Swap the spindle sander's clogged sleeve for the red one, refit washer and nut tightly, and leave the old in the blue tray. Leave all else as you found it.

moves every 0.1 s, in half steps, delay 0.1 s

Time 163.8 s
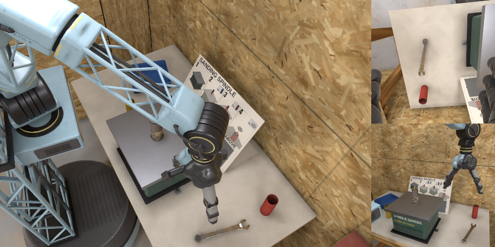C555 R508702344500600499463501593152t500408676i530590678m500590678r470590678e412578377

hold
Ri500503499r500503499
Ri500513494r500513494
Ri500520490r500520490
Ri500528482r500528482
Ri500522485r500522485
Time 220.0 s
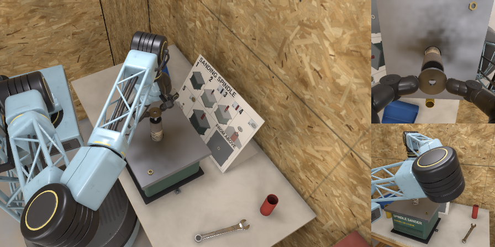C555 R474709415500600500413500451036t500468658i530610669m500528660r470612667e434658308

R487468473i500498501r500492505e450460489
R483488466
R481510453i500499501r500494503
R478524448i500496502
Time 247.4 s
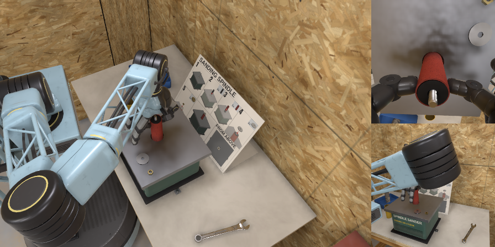C555 R474729416500600500413501451036t500468658i530595676m500528660r470594676e431653309

Rt500504498m500495498e517544493
R500500500500498500500t500501500m500498500
Rt500499500m500501500
hold
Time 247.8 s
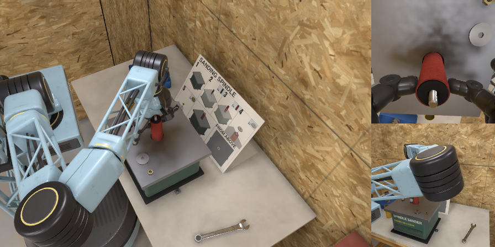C555 R474729416501600500413501450038t500468658i530595676m500529661r470594676e433659308

R500494500500502500500t500499500
R500474500t500499500m500501500
R500450500t500496500m500503500
R500426500t500495501m500504500e489468506
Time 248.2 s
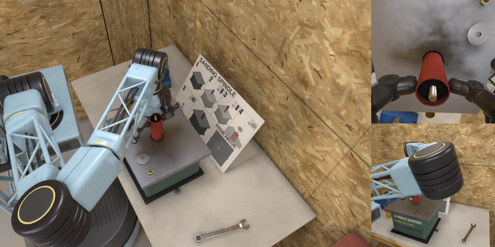C555 R474723416501600500413501451041t500466658i530595676m500531661r470594676e432655308

R497418499e488466507
R495430491t500499500i500514493r500515492e480470502
R493450483i500517491r500520489e477484495
R490474474i500517490r500522486
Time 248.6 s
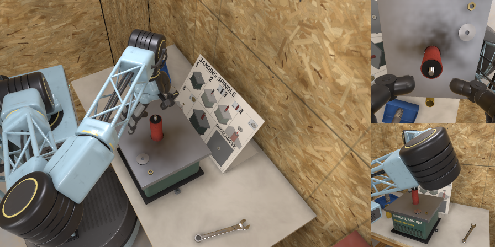C555 R473708414501600500413501451048t500463658i530605671m500534661r470605671e428650308

R485496465i500516489r500517488
R479520454i500514490r500512491
R477540446i500511492
R474556441498500501500r500503497
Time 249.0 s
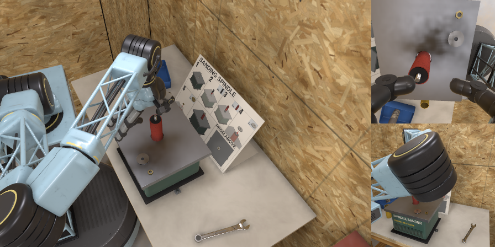C555 R469712405501600501413501451047t500463658i530623659m500534661r470623658e417655302

R474562441i500502498m500500499r500501499
R478566448
R482568460i500502498e456556474
R486572471i500503497e472554483
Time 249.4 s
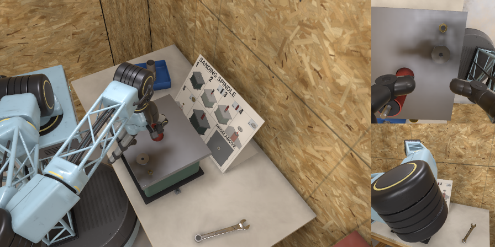C555 R464726394500600500413501451047t500463658i530622659m500534660r470625657e405667295

R491570480498500501500e481546486
R496560489e491536491
R497544495i500504496e494524494
R497522499e498512496
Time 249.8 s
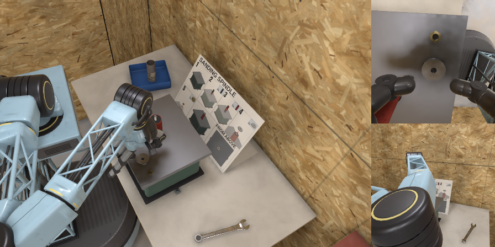C555 R463739391500600500413500451047t500463658i530622659m500534660r470624657e402676293

hold
hold
R502500499
R500508500
R500516500
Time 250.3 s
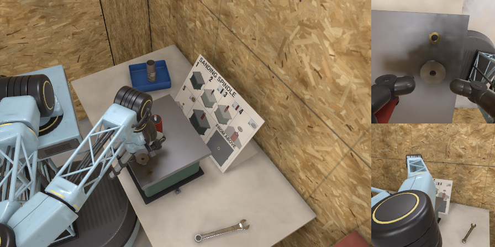C555 R463740391500600500413500451047t500463658i530622659m500534660r470624657e402677293

R500522500
R500522500
R500518500
R500512500
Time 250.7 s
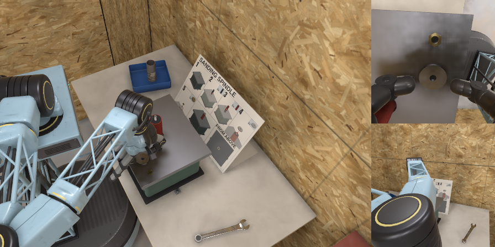C555 R463745391500600500413500451047t500463658i530622659m500534660r470624657e402679293

R500510500
R500508500
R498506501
R498502501e499508498
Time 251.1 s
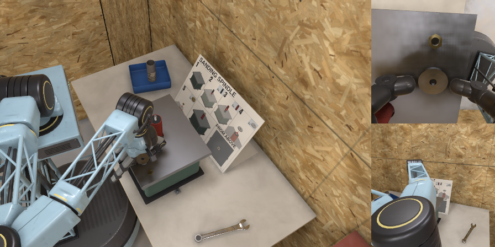C555 R463747391500600500413500451047t500463658i530622659m500534660r470624657e402680293

hold
hold
Rt500501500i500503498m500499500
Rt500505500m500495500
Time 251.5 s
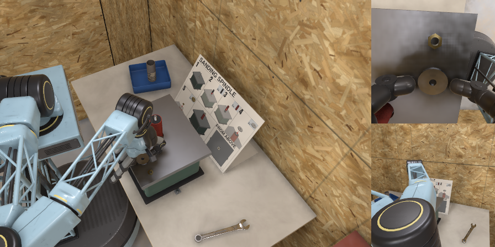C555 R463747391500600500413500451047t500463658i530622659m500534660r470624657e402681293

hold
Rm500495500
Rt500504500m500495500
Rt500505500m500495500
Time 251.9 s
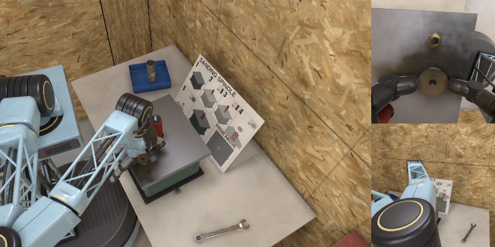C555 R463747391500600500413500451038t500467658i530624657m500529660r470624657e402681293

Rt500505500m500495500
R500500500t500501499i500499501m500497499r500499501
Rt500503498i500494505m500494497r500494505
Ri500493506r500493506
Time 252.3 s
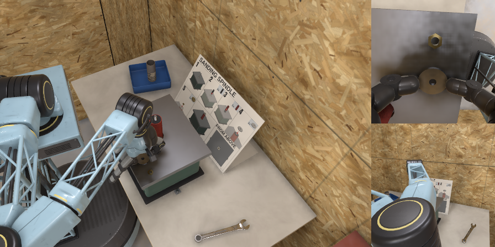C555 R463747391500600500413500451036t500468658i530623658m500528660r470623658e403680293

Rt500505498i500492506m500493497r500493506
Ri500492506r500492506
Ri500492506r500492506
Ri500492505r500492506
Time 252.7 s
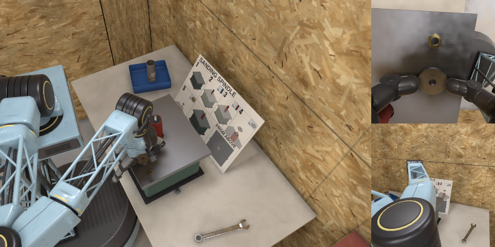C555 R463747391500600500413500451036t500468658i530614666m500528660r470614666e402680293

Ri500492505r500492505
R500498500i500492505r500492505
R500488500i500492505r500495503
R500474500i500492505r500494503
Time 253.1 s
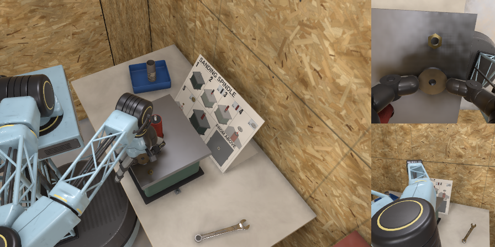C555 R463745391500600500413500451036t500468658i530603672m500528660r470605672e402680293

R501452502i500492504e498474501
R502434504e499462503
R502428508r500496502e507456508
R505430513i500497501r500496502e512456509
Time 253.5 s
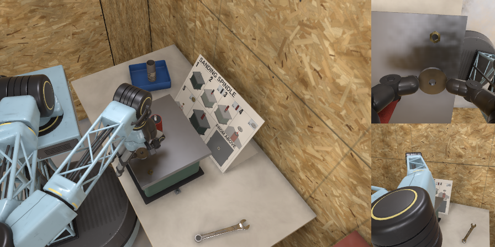C555 R463733392500600500413500451036t500468658i530596675m500528660r470600674e403672294

R508436518e520458512
R510440522e526460513
R513448527r500498501
R515458531
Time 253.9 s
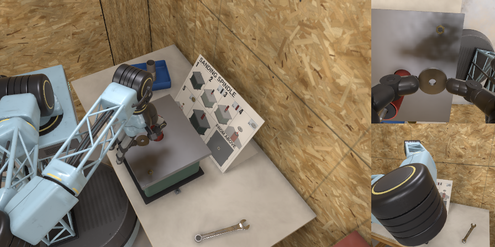C555 R465720396500600500413500451036t500468658i530594676m500528660r470597676e408663297

R518466536
R519472542
R523476554
R527478561
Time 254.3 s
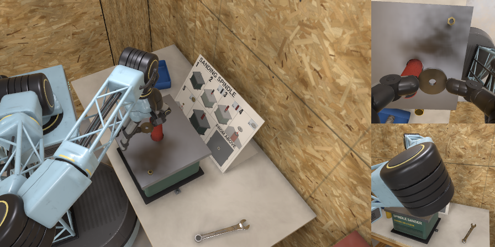C555 R470714405500600499413500451036t500468658i530594676m500528660r470596676e419655303

R526486556
R520494544e549490528
R511508528
R506520515
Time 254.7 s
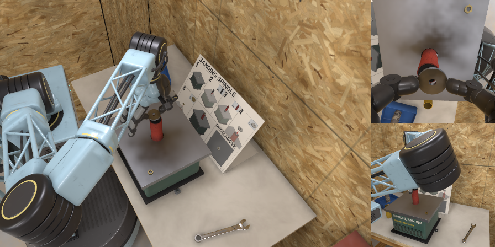C555 R474713415500600499413499451036t500468658i530594676m500528660r470596676e430651309

R503516505
hold
hold
hold
R500502500
